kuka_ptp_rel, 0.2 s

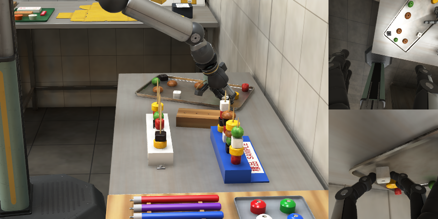R joints 53 47 -76 53 -36 6 -31, 685 -404 26, 47 27 -84, -50 86 0, 24, tips 0 -22 144, 23 106 126, 0 20 147, -23 33 146. L joints 126 1 -109 92 -71 35 -89, 483 -55 404, 0 0 -100, 0 -100 0, 126, tips 0 76 145, 23 -74 147, 0 -74 147, -23 -74 147. Torso joints 849. Base. Camera 111 -2166 717, 18 91 -37, 98 -19 0

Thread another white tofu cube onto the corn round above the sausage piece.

R: PTP_REL {A1 0.28, A2 0.79, A3 0.26, A4 1.40, A5 -0.55, A6 -0.53, A7 0.43}
R: GRIP(8.3)
R: SET_thumb({thumb_x 0.0, thumb_y 1.6, thumb_z -0.4})
